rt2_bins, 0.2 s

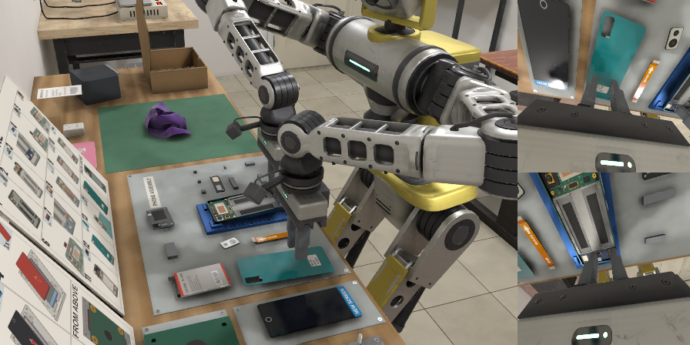R 304 29 37, 0 0 -100, -9 -100 0, 23. L 359 233 49, 0 0 -100, -9 -100 0, 23. Base. Camera 694 853 596, -34 -80 -50, -92 39 0

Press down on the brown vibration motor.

0 128 128 129 128 128 128 202 128 128 128 128 128 128 202 128 128 128
